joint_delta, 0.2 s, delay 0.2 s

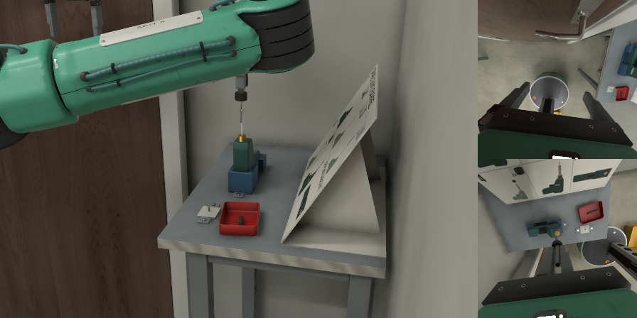R joints 115 62 -105 95 -78 96 -67, 586 -415 254, 0 0 -100, -99 -16 0, 12. L joints 114 14 -90 86 -67 97 -107, 555 -20 341, 0 0 -100, 0 -100 0, 110. Torso joints 558. Base. Camera -422 -826 529, 85 35 -38, 38 -92 -1

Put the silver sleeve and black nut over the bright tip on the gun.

R491503498505495491501488 B500500500
